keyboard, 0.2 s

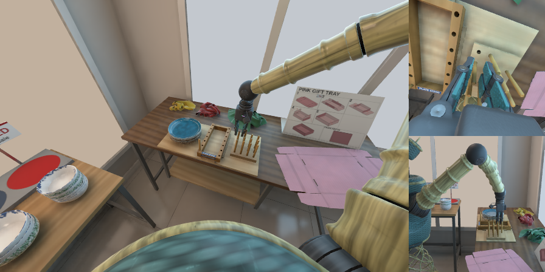R 195 492 568, 1 100 0, 94 -1 -34, 22. Base. Head -11 43. Camera 611, 0 68 73, 100 0 0

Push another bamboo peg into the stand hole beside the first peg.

> f1
